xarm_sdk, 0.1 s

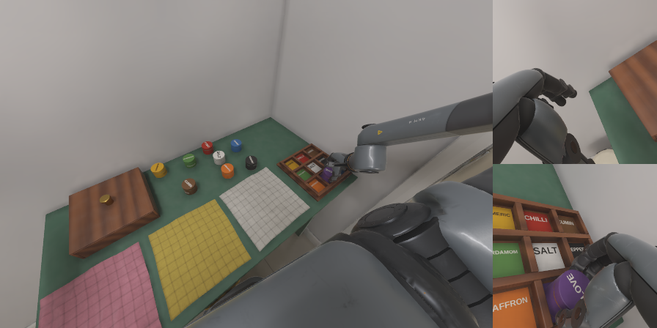R 344 -524 848, 0 0 -100, 81 -58 0, 44, tips 17 16 123, 26 77 124, 6 77 124, -14 43 56. L 419 438 1059, 0 -1 -100, -96 -26 0, 96, tips 17 13 122, 29 -106 123, 6 -107 125, -18 -107 121. Base. Head -26 49. Camera 120 -33 1378, 59 -29 -75, -44 -90 0
right.set_servo_cartesian([344.3, -523.8, 847.8, -179.8, -0.2, 54.4])
right.set_gripper_position(391)
right.move_thumb(16.7, 16.2, 123.2)
right.move_index(26.3, 77.3, 124.5)
right.move_middle(5.6, 76.6, 124.3)
right.move_ring(-13.6, 43.0, 56.3)
left.set_servo_cartesian([419.2, 438.2, 1059.1, 179.9, -0.4, -74.8])
left.set_gripper_position(850)
left.move_thumb(16.8, 12.6, 122.0)
left.move_index(29.1, -106.0, 123.5)
left.move_middle(5.6, -106.9, 124.6)
left.move_ring(-18.0, -107.0, 121.0)
base.move(0.0, 0.0, 0.0)
head.move(-25.8, 48.8)

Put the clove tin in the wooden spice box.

right.set_servo_cartesian([343.6, -523.5, 847.7, -179.7, -0.2, 54.4])
right.set_gripper_position(266)
right.move_thumb(17.7, 22.2, 123.2)
right.move_index(26.3, 74.3, 124.5)
right.move_middle(5.6, 73.6, 124.3)
right.move_ring(-13.5, 43.1, 56.2)
left.set_servo_cartesian([419.7, 437.7, 1059.1, 179.8, -0.3, -74.8])
